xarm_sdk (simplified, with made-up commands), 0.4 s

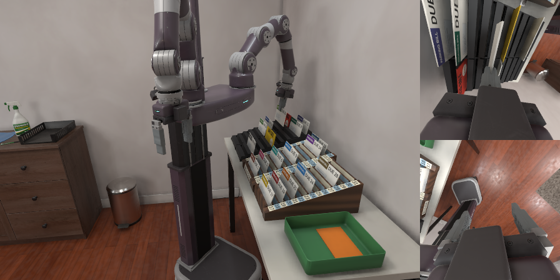R 214 -404 394, 0 0 -100, 0 -100 0, 94. L 93 557 257, -13 -12 -98, -71 -68 18, 2. Base. Camera 741 -854 671, -61 70 -37, 77 64 -5
right.set_servo_cartesian([214.0, -404.1, 394.5, 179.7, -0.2, 0.0])
right.set_gripper_position(850)
left.set_servo_cartesian([93.2, 556.9, 257.0, 169.8, 0.3, -46.4])
left.set_gripper_position(17)
base.move(0.0, 0.0, 0.0)

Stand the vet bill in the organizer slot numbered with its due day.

right.set_servo_cartesian([213.9, -404.1, 394.5, 179.8, -0.2, 0.0])
left.set_servo_cartesian([155.2, 468.5, 254.1, 169.8, -0.2, -46.3])
left.set_gripper_position(0)
base.move(0.0, 0.1, 0.0)
